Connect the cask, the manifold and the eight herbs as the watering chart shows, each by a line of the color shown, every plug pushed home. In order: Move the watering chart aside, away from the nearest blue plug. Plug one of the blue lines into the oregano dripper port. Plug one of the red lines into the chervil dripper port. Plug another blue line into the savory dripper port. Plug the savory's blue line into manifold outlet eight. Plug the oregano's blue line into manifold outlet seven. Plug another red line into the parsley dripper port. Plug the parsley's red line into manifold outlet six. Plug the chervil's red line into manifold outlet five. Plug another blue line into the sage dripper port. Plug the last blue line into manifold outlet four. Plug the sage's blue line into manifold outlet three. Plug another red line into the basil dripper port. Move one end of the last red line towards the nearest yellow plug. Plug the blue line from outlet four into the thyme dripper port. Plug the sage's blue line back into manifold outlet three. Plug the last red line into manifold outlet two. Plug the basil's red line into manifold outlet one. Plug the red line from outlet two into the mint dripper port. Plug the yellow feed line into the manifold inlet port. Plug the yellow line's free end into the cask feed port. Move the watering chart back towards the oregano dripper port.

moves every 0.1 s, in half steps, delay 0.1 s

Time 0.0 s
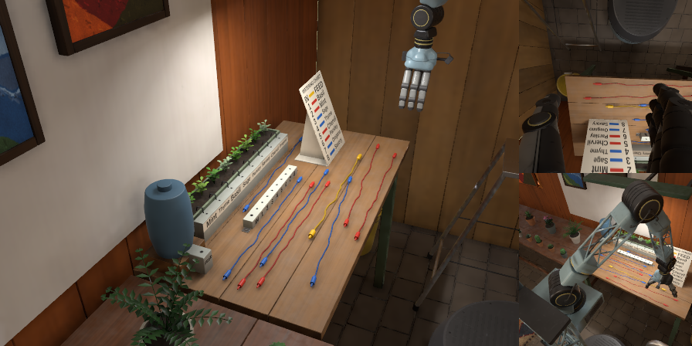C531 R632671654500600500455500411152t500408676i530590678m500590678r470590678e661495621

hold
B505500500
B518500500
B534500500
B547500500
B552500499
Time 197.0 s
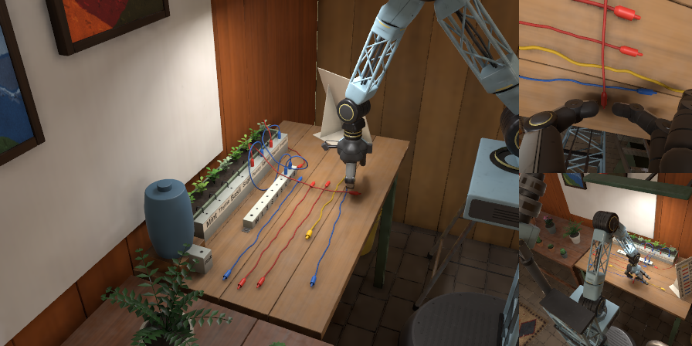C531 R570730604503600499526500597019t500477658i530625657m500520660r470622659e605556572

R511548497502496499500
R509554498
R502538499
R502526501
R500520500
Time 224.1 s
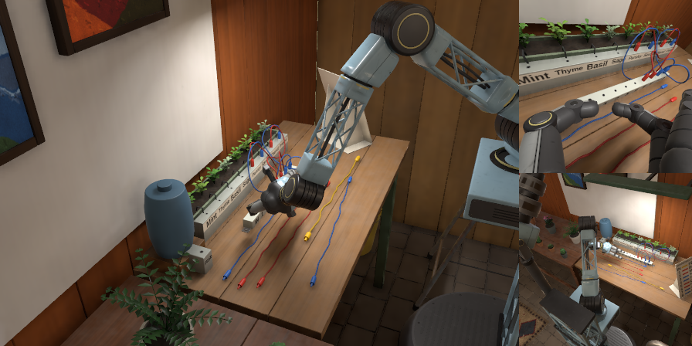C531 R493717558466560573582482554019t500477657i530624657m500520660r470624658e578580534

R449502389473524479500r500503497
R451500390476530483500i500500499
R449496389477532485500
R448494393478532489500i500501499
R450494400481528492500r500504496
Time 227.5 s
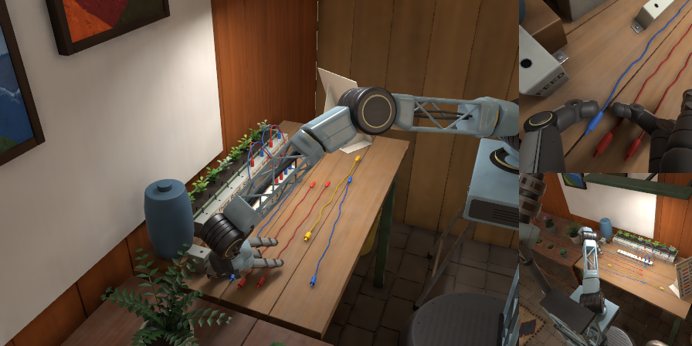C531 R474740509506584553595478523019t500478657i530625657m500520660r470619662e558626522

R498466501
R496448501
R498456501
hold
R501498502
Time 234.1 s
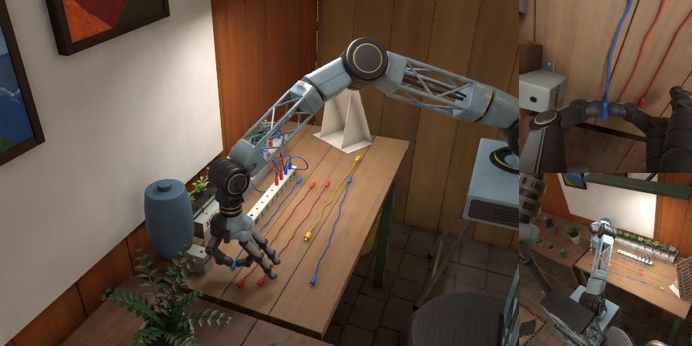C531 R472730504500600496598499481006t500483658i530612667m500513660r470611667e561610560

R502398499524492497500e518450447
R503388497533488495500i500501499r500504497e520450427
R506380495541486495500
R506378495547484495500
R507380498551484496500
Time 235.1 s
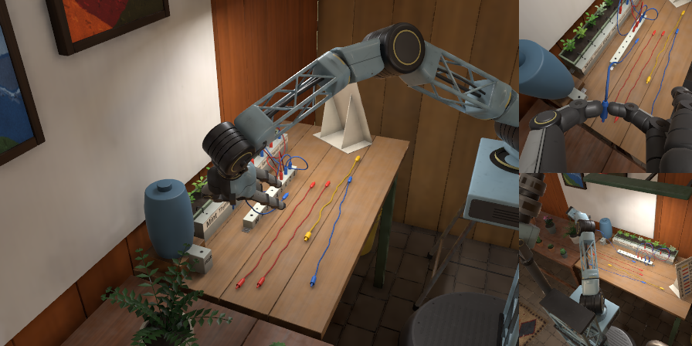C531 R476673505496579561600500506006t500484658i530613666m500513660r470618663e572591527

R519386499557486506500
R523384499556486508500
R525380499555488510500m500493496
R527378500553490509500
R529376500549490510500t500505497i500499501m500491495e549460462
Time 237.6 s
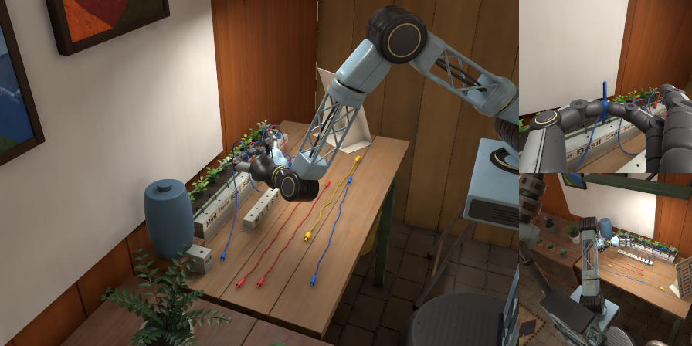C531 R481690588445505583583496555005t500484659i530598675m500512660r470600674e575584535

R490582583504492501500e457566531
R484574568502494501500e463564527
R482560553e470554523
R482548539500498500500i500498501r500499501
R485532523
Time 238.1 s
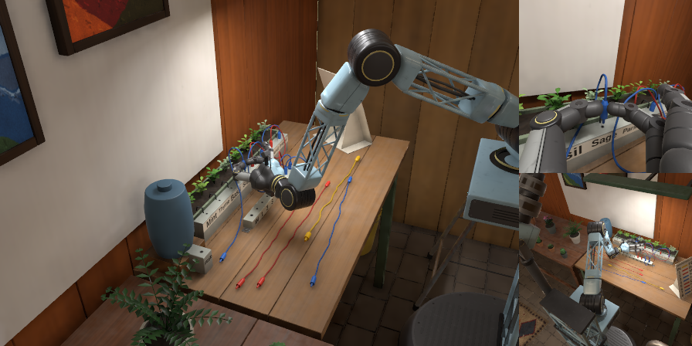C531 R477709607441502580580495559005t500484659i530596675m500512660r470596675e565600543

hold
R498502501
hold
hold
hold
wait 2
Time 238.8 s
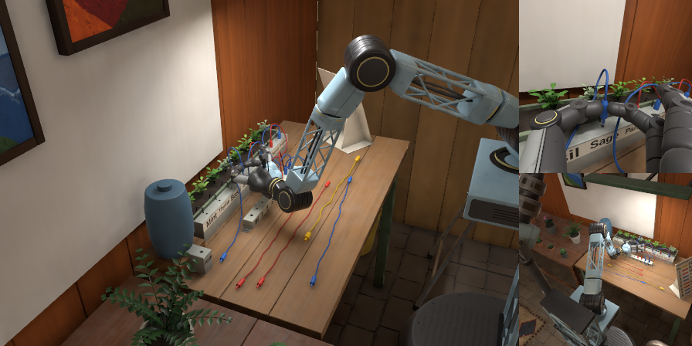C531 R476712609440503580580495560005t500484659i530595676m500512660r470595676e563604545

R500506500
R500512500
R498514501
R498512501
R499510504
R499508502
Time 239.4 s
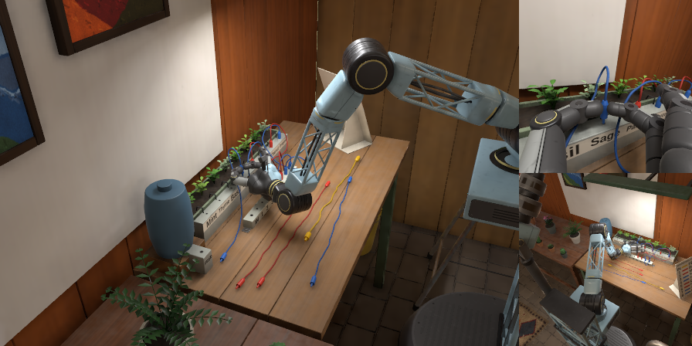C531 R476714609440503580580495560005t500484659i530595676m500512660r470595676e562606545

R499506502
R500508500
R500510500
R501512498
hold
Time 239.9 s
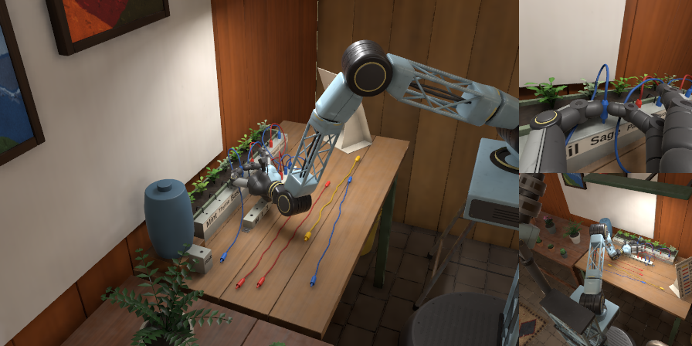C531 R475715609440502580580495560005t500484659i530595676m500512660r470595676e562607545

hold
hold
hold
hold
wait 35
R502500499
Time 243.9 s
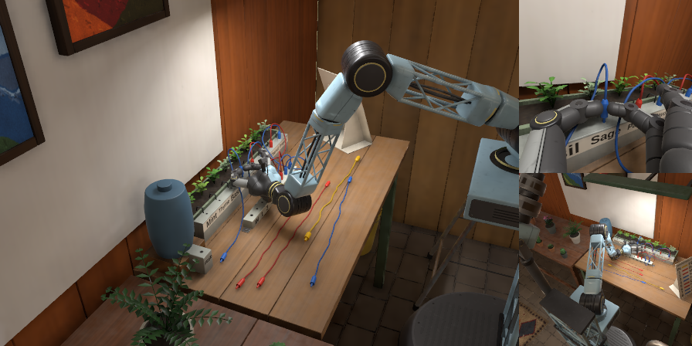C531 R475716609440502580580495560005t500484659i530595676m500512660r470595676e562608545

R502494499
R499490502
R494488505
hold
hold
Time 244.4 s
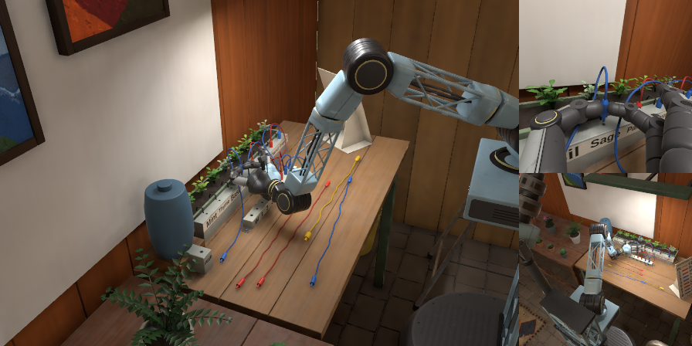C531 R475714609440503580580495560004t500484659i530595676m500512660r470595676e562606546

hold
hold
hold
R502504501
R502508499
R502510499
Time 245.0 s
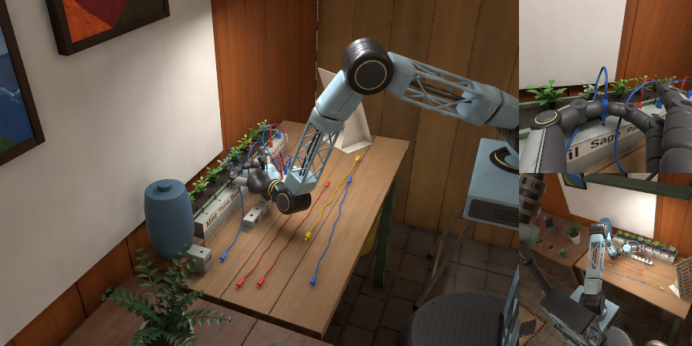C531 R475714610440503580580495560004t500484659i530595676m500512660r470595676e562606546

R500508500
R500506500
R500506500
hold
hold
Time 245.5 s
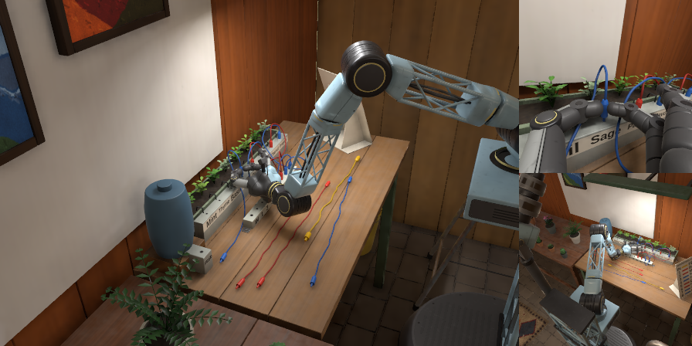C531 R475716609440502580580495560005t500484659i530595676m500512660r470595676e562608546

hold
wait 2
R502502499
hold
R502504499
R502506499
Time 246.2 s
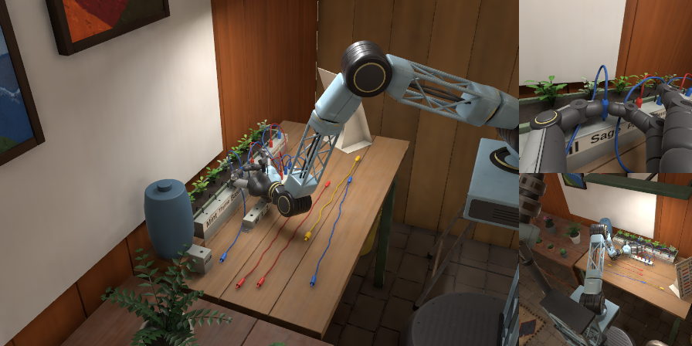C531 R475716609440503580580495560005t500484659i530595676m500512660r470595676e562608546

R502508499
R502508499
hold
hold
hold
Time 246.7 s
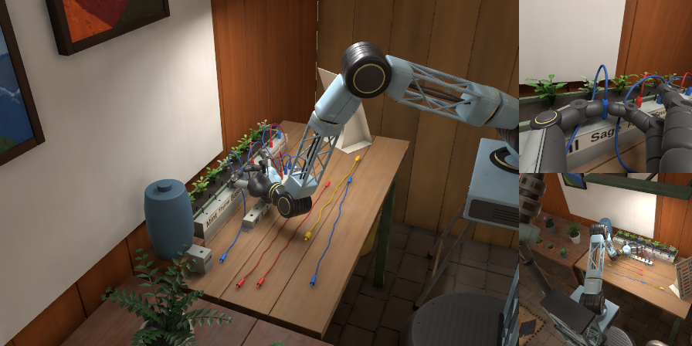C531 R476717609440502580580495560004t500484659i530595676m500512660r470595676e561608546

R502510501
R502514501
R502518501
R502520501
R502522501
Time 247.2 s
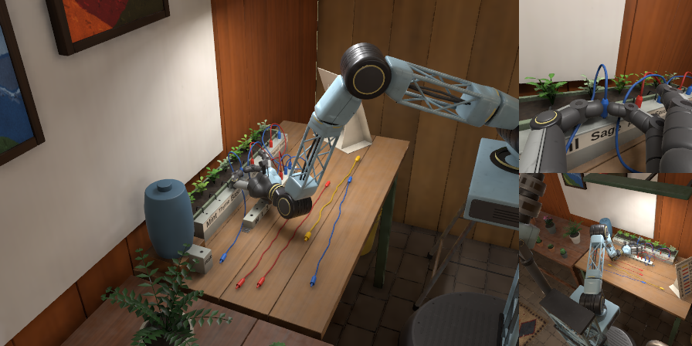C531 R476718609440502580580496560005t500484659i530595676m500512660r470595676e561609546

R500522500
hold
hold
hold
hold
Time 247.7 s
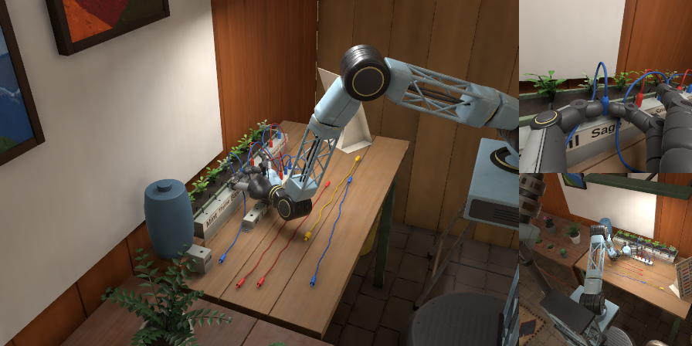C531 R476719609440502580580496560004t500484658i530595676m500512660r470595676e561610546

hold
R502510501t500513492i500503499m500480487r500502499
R502504501t500505496i500514493m500491494r500514493
Rt500496500i500521487m500503499r500517491
R502502501t500493501i500524484m500508500r500520487
Rt500492501i500516489m500510501r500514489
R500502500499500498500t500492500i500510492m500507501r500512490
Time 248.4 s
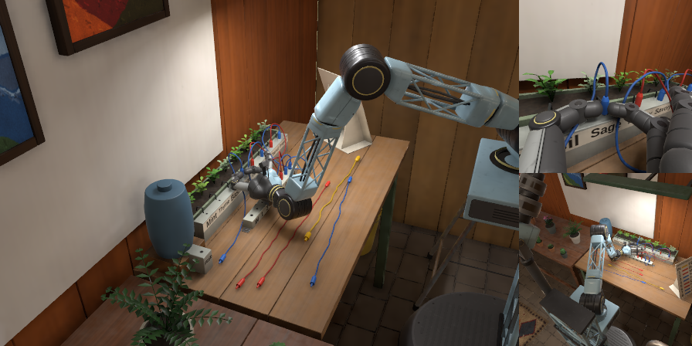C531 R476719609440503580580496560008t500483658i530615665m500515659r470612667e561610546

R497498503491500495500m500502500r500508493
R496492505483500493500t500495500r500505496
R497488510479500492500
R497488510480500490500
R498492506487500494500
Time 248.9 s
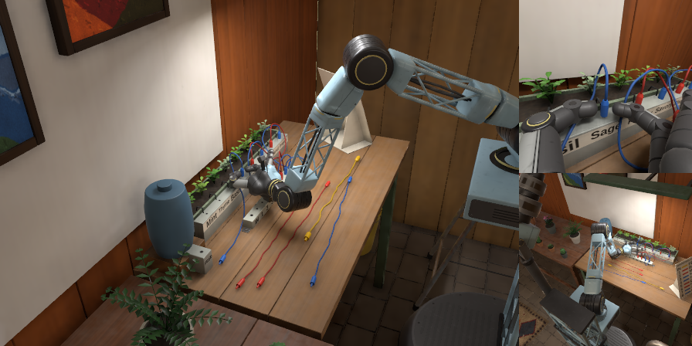C531 R476718610441513579580498560022t500475658i530625657m500521660r470625657e564603549

Rt500502500
Rt500503500
hold
Rt500502500m500498500
Rt500505500m500495500
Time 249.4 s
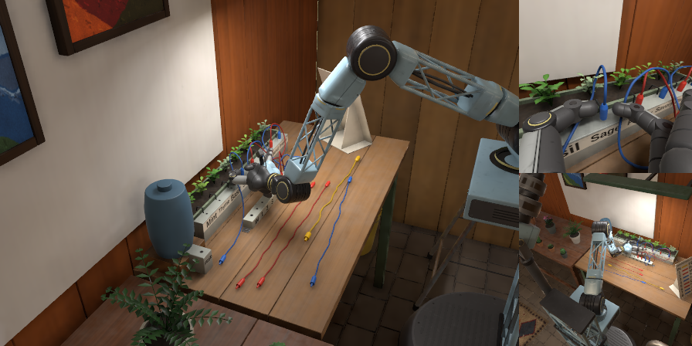C531 R475717610441519579580500560021t500476658i530625657m500521660r470625657e565599551

hold
Rt500504500m500495500
Rt500504500m500495500
Rt500498500m500495500
Rt500500499m500499499
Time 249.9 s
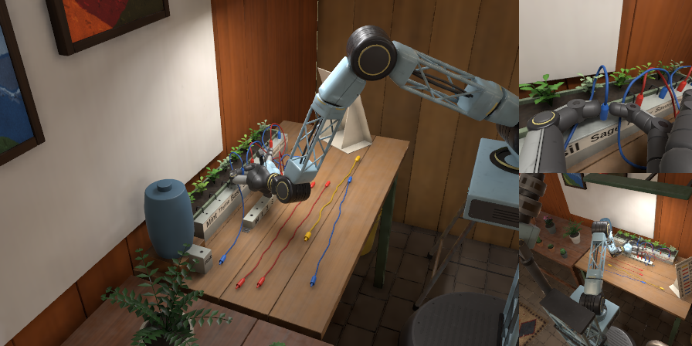C531 R475717610441519579580500560010t500481658i530625657m500515660r470625657e565599551

Rt500506497i500497503m500491495r500496503
Rt500512494i500493506m500483490r500493506
Rt500515492i500493506m500479486r500492506
Ri500492506m500479487r500492506
Ri500492506r500492506
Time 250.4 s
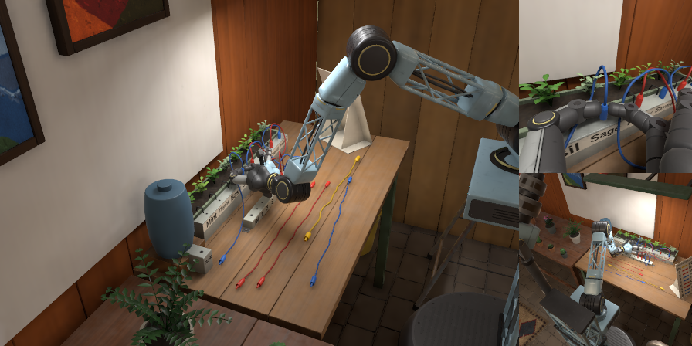C531 R475717610441519579580500560006t500482657i530619662m500512659r470619662e565599551

Ri500492506r500492505
Ri500492505r500492505
R500498500498500499500i500492505m500479487r500492505
Ri500493504r500493504
R502500501i500492504r500493504
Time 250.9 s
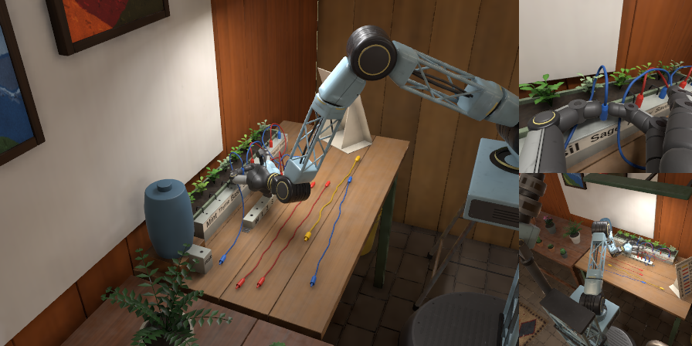C531 R475717610441519578580500560006t500483657i530607670m500512659r470607670e566599551

R502506501r500493504
R499510502i500494503r500494503
R499514502i500494503r500494503
R500520500
R502524501
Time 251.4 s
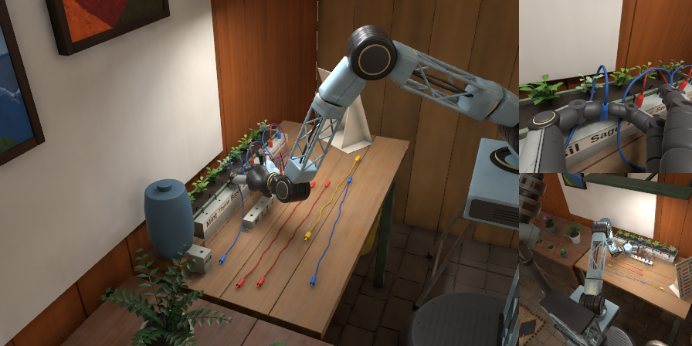C531 R475717611441519578580500560006t500483657i530598675m500512659r470597675e565600552

R502526501
hold
R502518501501500498500
hold
hold
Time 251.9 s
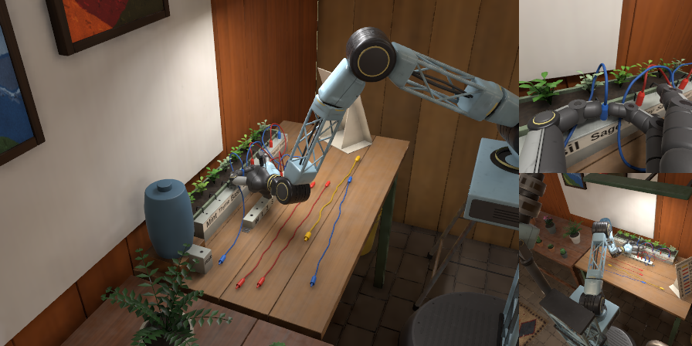C531 R475719611441519578580500560006t500483657i530595676m500512659r470595676e565601552

hold
R502510501t500512494i500503499m500481489r500503499
R502502501t500505498i500514492m500491495r500513493
R502500501t500497500i500523486m500504500r500521488
R505500497t500495501i500520487m500508501r500517490
R516492482t500495501i500517487m500509501r500516489
